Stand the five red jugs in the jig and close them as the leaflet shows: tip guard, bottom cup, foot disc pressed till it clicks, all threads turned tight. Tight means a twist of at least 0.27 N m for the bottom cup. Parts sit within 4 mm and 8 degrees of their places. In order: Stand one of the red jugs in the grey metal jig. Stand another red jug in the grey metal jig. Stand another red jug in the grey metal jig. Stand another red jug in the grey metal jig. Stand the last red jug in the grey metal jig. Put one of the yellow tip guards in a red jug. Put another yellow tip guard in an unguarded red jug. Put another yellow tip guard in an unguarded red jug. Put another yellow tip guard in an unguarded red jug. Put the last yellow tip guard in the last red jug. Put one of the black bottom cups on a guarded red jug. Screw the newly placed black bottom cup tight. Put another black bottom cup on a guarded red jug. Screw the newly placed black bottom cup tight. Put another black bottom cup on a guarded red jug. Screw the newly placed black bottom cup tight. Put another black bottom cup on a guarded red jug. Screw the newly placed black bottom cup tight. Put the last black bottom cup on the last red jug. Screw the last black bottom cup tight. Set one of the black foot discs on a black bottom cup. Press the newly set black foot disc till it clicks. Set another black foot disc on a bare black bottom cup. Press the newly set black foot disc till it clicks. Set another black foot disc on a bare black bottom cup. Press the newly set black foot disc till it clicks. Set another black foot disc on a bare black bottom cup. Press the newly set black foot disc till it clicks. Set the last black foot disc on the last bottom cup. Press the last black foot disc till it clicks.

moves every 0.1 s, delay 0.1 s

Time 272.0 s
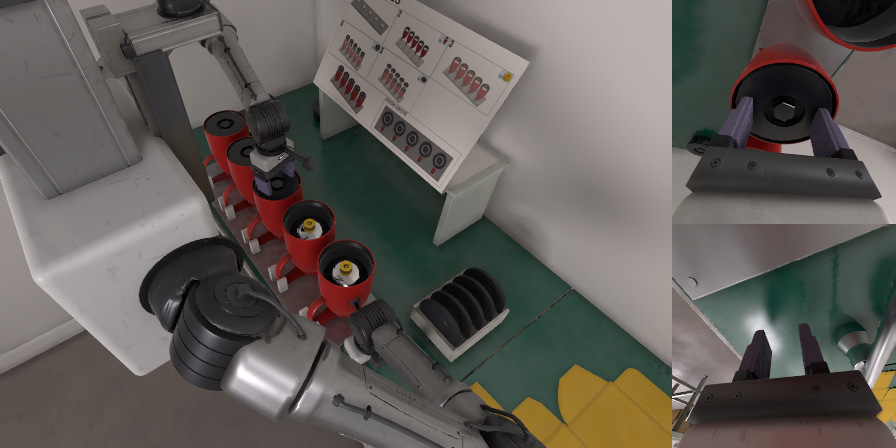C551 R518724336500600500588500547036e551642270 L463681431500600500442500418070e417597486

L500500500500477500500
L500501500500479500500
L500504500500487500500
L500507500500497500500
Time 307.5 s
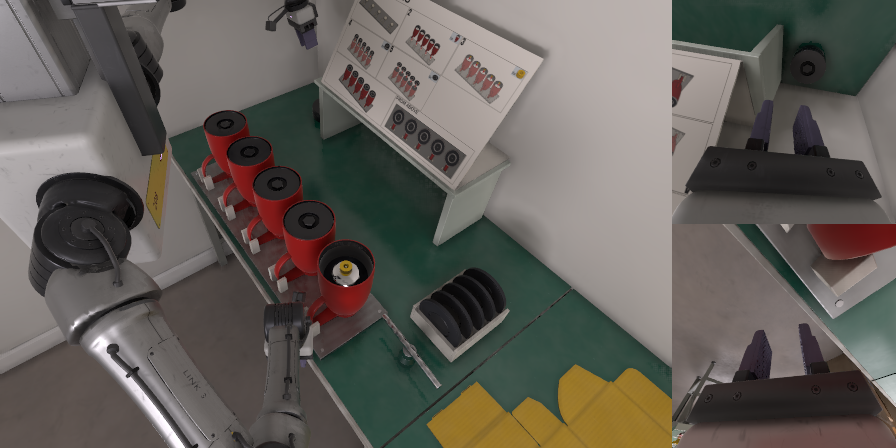C551 R477724336500600500600500503036e478642263 L478657557528596495438522576028e388609535

L503529520486453500500e510499501
Re501498501 L505537514485453500500e512498501
L506542509485453500500e514501500
L507544507484453500500e517504501
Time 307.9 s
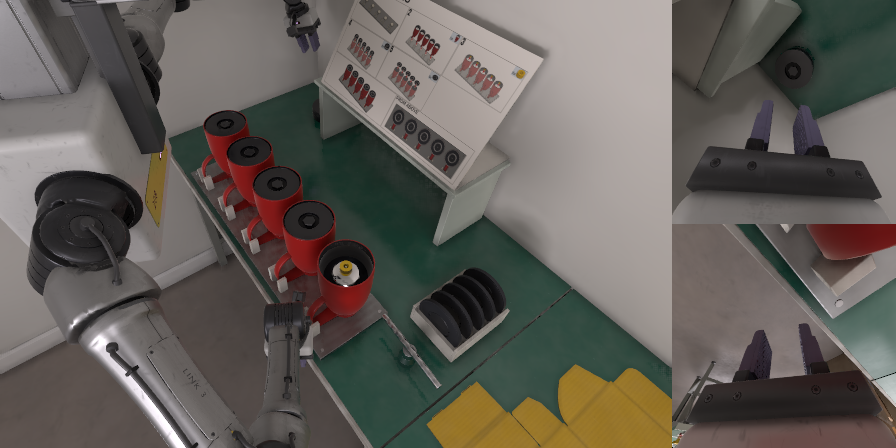C551 R476724336500600500600500503036e478642263 L480668564531595494408531522028e392609535

L506547506483453500500e520504500
L506546506483454500500
L506547505483454500500
L506547505482455501500
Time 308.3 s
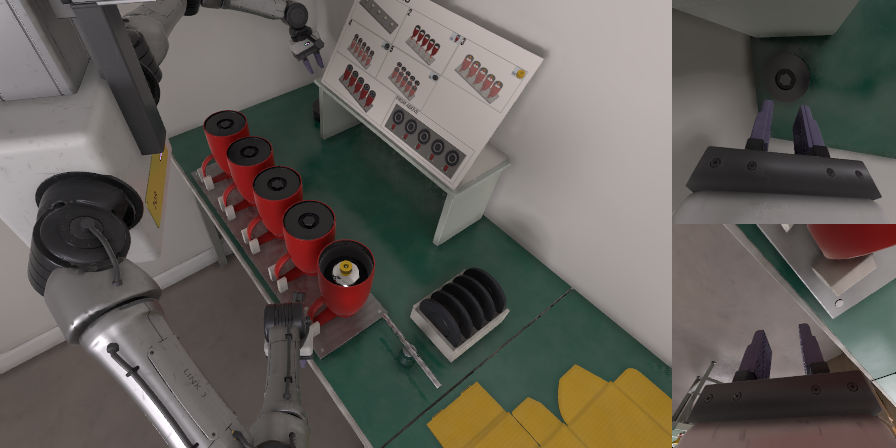C551 R477724336500600500600500503036e478642263 L483690568536593493422526443028e403612535

L506545505482456501500
L506541505484460500500
L504532503488470500500e514522495
L502520502492481500500
